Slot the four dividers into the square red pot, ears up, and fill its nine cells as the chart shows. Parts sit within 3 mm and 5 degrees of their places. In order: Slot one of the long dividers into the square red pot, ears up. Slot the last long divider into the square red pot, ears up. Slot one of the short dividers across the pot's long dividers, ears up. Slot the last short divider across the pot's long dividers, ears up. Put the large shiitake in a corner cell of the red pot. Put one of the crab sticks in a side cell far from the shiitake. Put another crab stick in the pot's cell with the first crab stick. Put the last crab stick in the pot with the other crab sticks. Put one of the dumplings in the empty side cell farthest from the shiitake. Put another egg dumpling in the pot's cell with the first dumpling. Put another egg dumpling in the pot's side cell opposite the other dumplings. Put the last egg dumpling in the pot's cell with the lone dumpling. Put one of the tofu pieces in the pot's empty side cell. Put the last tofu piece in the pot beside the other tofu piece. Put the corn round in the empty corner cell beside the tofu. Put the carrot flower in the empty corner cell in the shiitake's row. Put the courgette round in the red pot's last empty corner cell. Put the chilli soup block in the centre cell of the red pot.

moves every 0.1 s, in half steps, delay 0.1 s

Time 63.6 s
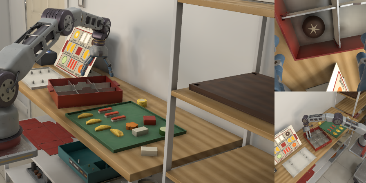C518 R452638750491600503401491492126t518426647i518574647m482574647r482426647e421561662

R485494514502572514500
R485496514502572514500
R485496514501572512500
R485506514501566512500
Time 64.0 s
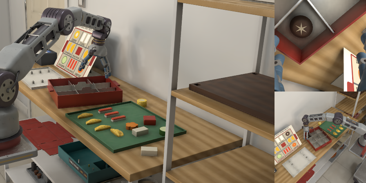C518 R449637753485598510410482541126t518426647i518574647m482574647r482426647e421559661

R487516512501554510500
R493538506500534506500
R497554503
R500552500
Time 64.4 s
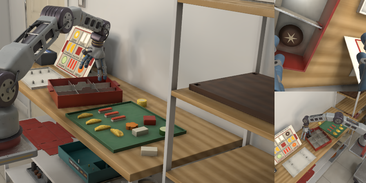C518 R447642755484598515430478567126t518426647i518574647m482574647r482426647e420560662

R499532498
R498516501
R497508505
hold
